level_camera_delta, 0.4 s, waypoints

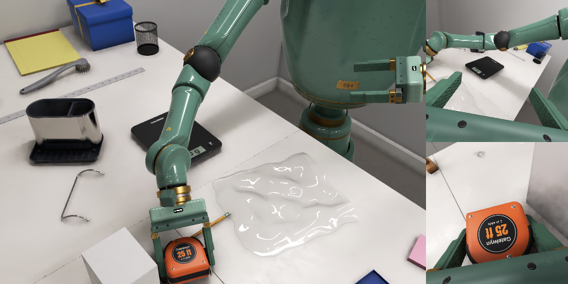R -46 687 434, 20 64 -74, -97 0 -26, 86. L 314 448 728, -91 25 32, 32 -3 95, 110. Camera 705, 0 65 76, 100 -1 0

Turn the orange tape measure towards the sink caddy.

R503431505500499500490 L480524500494509491500
